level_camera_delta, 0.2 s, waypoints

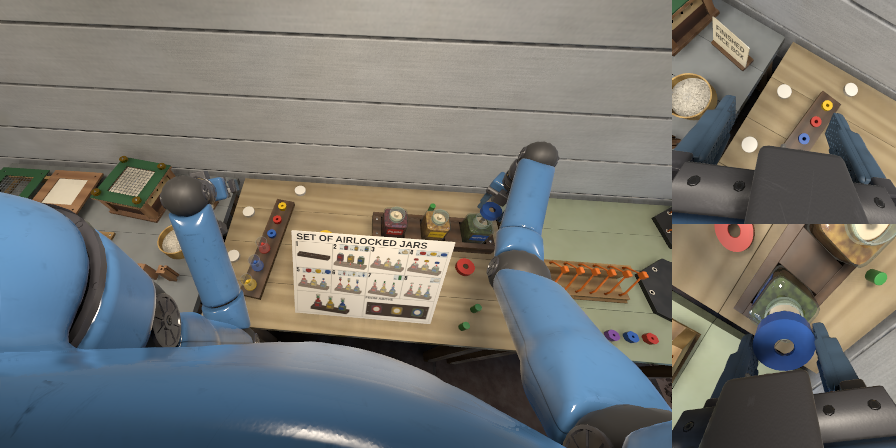R 479 701 463, 1 100 0, -69 0 72, 57. L -316 570 440, -19 74 64, 96 0 28, 94. Base. Camera 887, 0 86 51, 100 0 0

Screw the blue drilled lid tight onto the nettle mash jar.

R501503500500500500494 L500500500 B500500500
